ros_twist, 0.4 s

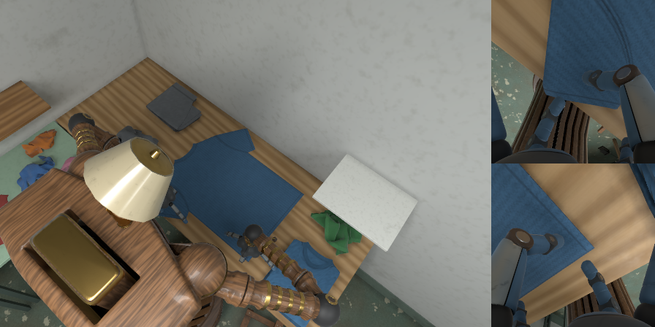R 380 -240 847, 0 0 -100, -100 -6 0, 46, tips 0 -33 179, 146 0 157, 0 33 179, -146 0 157. L 284 250 846, 0 0 -100, 100 -1 0, 46, tips 0 33 179, 146 0 158, 0 -33 179, -146 0 157. Base. Camera -34 -431 2520, 41 27 -87, 63 -77 6

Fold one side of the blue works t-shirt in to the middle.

right_twist: {linear: {x: 0.000, y: 0.006, z: -0.005}, angular: {x: 0.01, y: 0.00, z: 0.53}}
right_gripper: {position: 0.046}
right_thumb: {thumb_x: 0.000, thumb_y: 0.000, thumb_z: 0.000}
right_index: {index_x: 0.000, index_y: 0.000, index_z: 0.000}
right_middle: {middle_x: 0.000, middle_y: 0.000, middle_z: 0.000}
right_ring: {ring_x: 0.000, ring_y: 0.000, ring_z: 0.000}
left_twist: {linear: {x: -0.002, y: -0.002, z: -0.005}, angular: {x: 0.00, y: 0.00, z: 0.00}}
left_gripper: {position: 0.046}
left_thumb: {thumb_x: 0.000, thumb_y: 0.000, thumb_z: 0.000}
left_index: {index_x: 0.000, index_y: 0.000, index_z: 0.000}
left_middle: {middle_x: 0.000, middle_y: 0.000, middle_z: 0.000}
left_ring: {ring_x: 0.000, ring_y: 0.000, ring_z: 0.000}
cmd_vel: {linear: {x: 0.000, y: 0.000}, angular: {z: 0.000}}
